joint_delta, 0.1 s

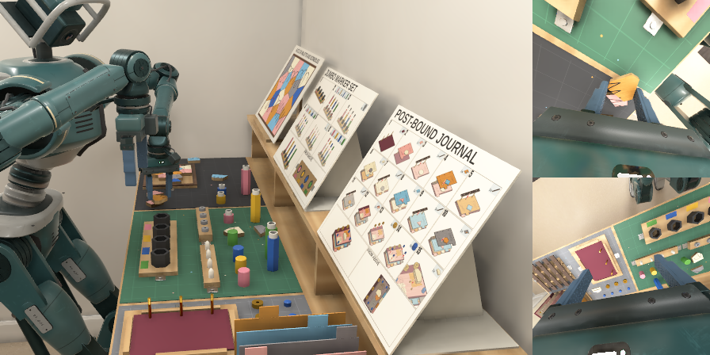R joints 111 81 -83 127 -71 109 -131, 311 -331 290, 1 0 -100, 0 100 0, 110. L joints 88 55 -116 140 -111 73 26, 263 187 49, -3 0 -100, -88 -47 3, 46. Torso joints 391. Base. Camera 550 -1457 652, 2 95 -31, 100 -1 2

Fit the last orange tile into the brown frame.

R499501499501498498500500 L497547499510492499554494 T501 B500500500
